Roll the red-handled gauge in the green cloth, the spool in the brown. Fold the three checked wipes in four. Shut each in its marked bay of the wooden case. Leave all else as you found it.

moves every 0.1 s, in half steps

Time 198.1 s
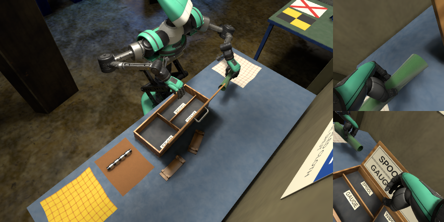C555 R520747455509600498594491466017t515531625i521563625m504562626r487563621l472565610e416721490 L616773517500600499427501569017t519479626i522445627m502449626r488448622l472449609e620751612

L495486563501502502500
L495484558501504502500
L496486552
L497488544
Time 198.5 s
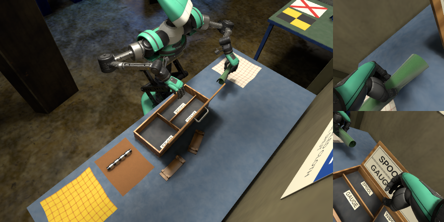C555 R520747455509600498594491466017t515531625i521563625m504562626r487563621l472565610e416722490 L615771529500600500429500570017t519479626i522445627m502449626r488448622l472449609e620749623

L498490535500502500500
L499492524
L499494514
L499496506
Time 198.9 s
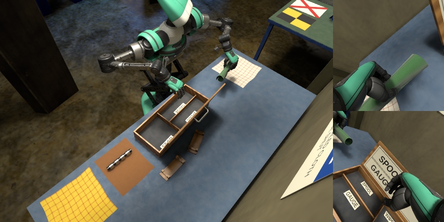C555 R520747455509600498594491466017t515531625i521563625m504562626r487563621l472565610e416722490 L615770533500600499429500571017t519479626i522445627m502449626r488448622l472449609e620747630

L500496503
hold
hold
hold
B500498500
